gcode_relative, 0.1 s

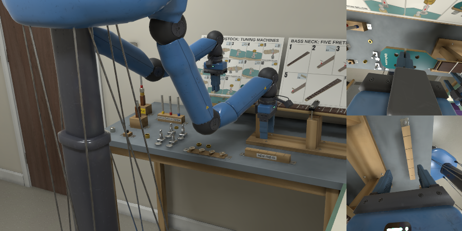R 506 -329 103, 0 0 -100, -98 -18 0, 68. L 633 -1 206, 0 1 -100, 11 -99 -1, 4. Base. Camera -902 -1070 734, 71 62 -33, 64 -77 -6

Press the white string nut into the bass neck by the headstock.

T2 G91 G1 X-3.2 Y-23.5 Z0.1 A0.1 B-0.1 C0.7 S0.0
